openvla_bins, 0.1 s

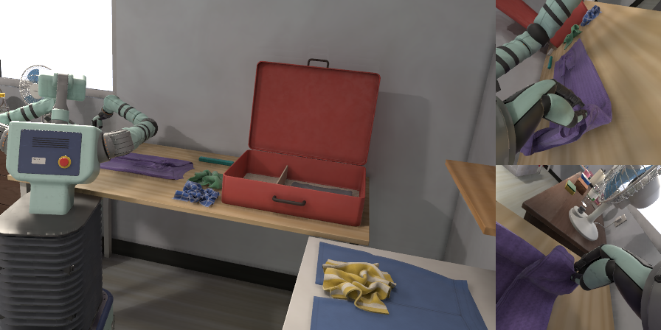R -789 -169 2400, -8 95 31, -85 -22 47, 0, tips 12 39 102, 18 48 105, 4 46 105. L -842 -110 2203, -9 95 31, -99 -7 -8, 1, tips 13 -35 102, 16 -48 105, 3 -48 104. Base. Camera 748, 8 -95 -31

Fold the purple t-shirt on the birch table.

136 122 126 128 128 128 0 128 128 128 128 128 128 128 128 128 135 123 123 128 128 128 0 128 128 128 128 128 128 128 128 128 128 128 128
